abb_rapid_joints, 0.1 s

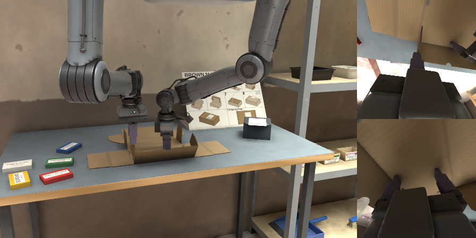R joints 10 2 -39 66 -25 -71 -12, 373 -20 15, 0 1 -100, 96 -26 0, 91. L joints -17 8 -25 105 2 -87 24, 293 124 98, 0 0 -100, 0 -100 0, 0. Torso joints 648. Base. Camera -779 305 467, 92 -30 -26, -31 -95 0
T_ROB_R: MoveAbsJ [10.0,1.9,-39.1,66.2,-25.1,-70.8,-12.4], vmax, fine, tool0;
T_ROB_R: g_MoveTo 91.4;
T_ROB_L: MoveAbsJ [-16.8,8.0,-25.1,105.0,2.0,-86.9,24.1], vmax, fine, tool0;
T_ROB_L: g_MoveTo 0.0;
Set_torso [647.9];
Set_base [0.0,0.0,0.0];

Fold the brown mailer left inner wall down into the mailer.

T_ROB_R: MoveAbsJ [10.0,2.3,-40.1,64.3,-24.1,-68.9,-12.5], vmax, fine, tool0;
T_ROB_R: g_MoveTo 92.4;
T_ROB_L: MoveAbsJ [-13.6,6.2,-23.8,101.5,1.4,-86.8,22.9], vmax, fine, tool0;
Set_torso [646.5];
